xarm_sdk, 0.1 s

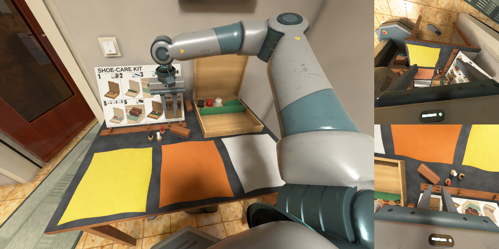R 575 -169 117, 5 -2 -100, 30 95 -1, 30. L 566 337 282, 0 -50 -87, 100 1 0, 128. Head -26 41. Camera 130 -36 460, 67 -33 -66, -43 -90 0
right.set_servo_cartesian([575.4, -168.5, 117.2, -179.6, 3.3, 162.5])
right.set_gripper_position(200)
left.set_servo_cartesian([566.5, 337.3, 281.8, -179.8, 30.0, 90.9])
left.set_gripper_position(850)
head.move(-25.8, 41.3)

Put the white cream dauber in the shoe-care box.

right.set_servo_cartesian([558.9, -117.5, 113.4, -180.0, 0.4, 162.5])
left.set_servo_cartesian([566.5, 337.2, 282.0, -179.8, 30.0, 90.9])
